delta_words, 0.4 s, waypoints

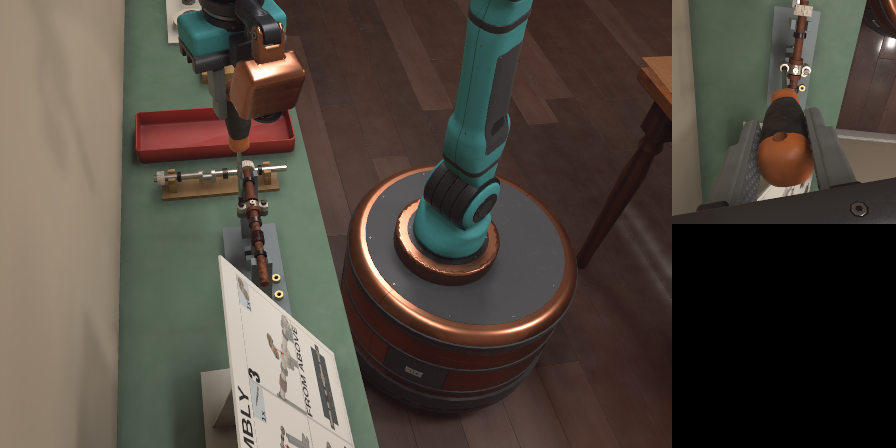R -83 505 628, 0 100 1, 86 0 51, 31. Camera 1684, 6 75 66, 100 -8 0

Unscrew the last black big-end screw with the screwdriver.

R left 1 up 4 ccw 12 close 31
